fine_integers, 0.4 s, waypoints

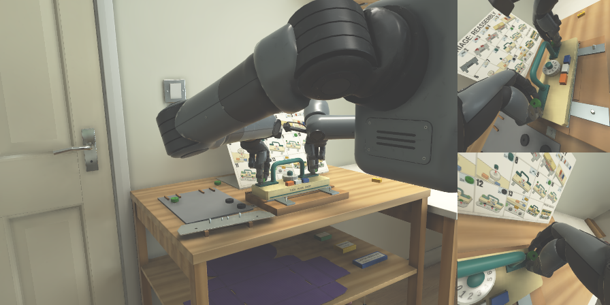R 637 -238 78, 0 -1 -100, 73 -69 0, 20, tips 15 28 123, 25 65 125, 6 65 125, -13 40 61. L 636 -32 80, 1 1 -100, -70 72 0, 20, tips 19 -28 123, 25 -64 124, 6 -65 124, -13 -40 60. Base. Camera -252 546 356, 87 -46 -18, -47 -88 -4
63716,-23761,7849,28814,12411,-58,2017,1489,2838,12348,2514,6505,12515,560,6506,12503,-1323,4042,6141,63562,-3226,7983,-11814,28984,74,1972,1865,-2812,12285,2506,-6378,12369,560,-6489,12377,-1325,-4013,5962,0,0,0

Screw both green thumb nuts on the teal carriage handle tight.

63624,-23842,7848,22140,22378,-229,2341,1526,2674,12302,2512,6686,12462,560,6723,12459,-1325,4045,6171,63685,-3381,7964,-21668,22592,3,1866,1775,-2913,12260,2490,-6302,12344,560,-6513,12368,-1319,-4010,5924,13,0,6
